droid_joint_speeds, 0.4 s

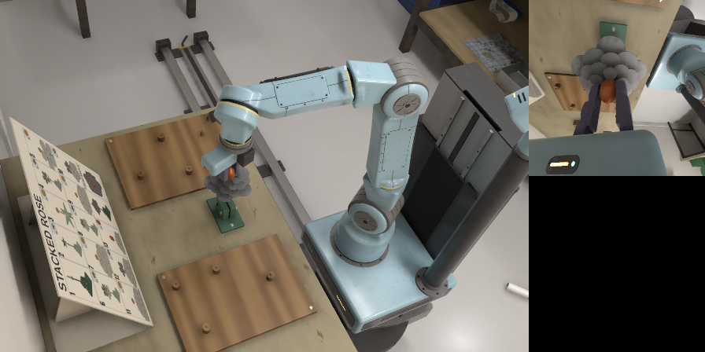R joints 57 4 44 98 -31 95 -151, 427 -104 157, -1 1 -100, -95 -33 1, 21. Torso joints 290. Camera 799 595 1166, -34 -51 -79, -90 41 11

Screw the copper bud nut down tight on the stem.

[-0.17, -0.01, -0.13, 0.00, 0.01, 0.00, 1.79, 0.84, 0.000]
